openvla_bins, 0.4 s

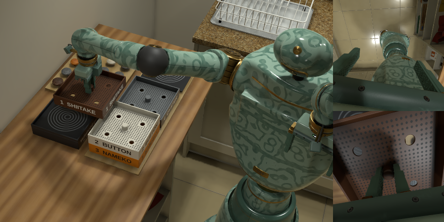R -271 -84 1709, -4 70 71, 35 -66 67, 21. L 368 123 1243, -5 70 71, -78 -47 41, 110. Base. Camera 1327, 5 -71 -71

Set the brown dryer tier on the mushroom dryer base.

75 156 129 128 127 127 32 128 128 128 128 128 128 255 128 128 128
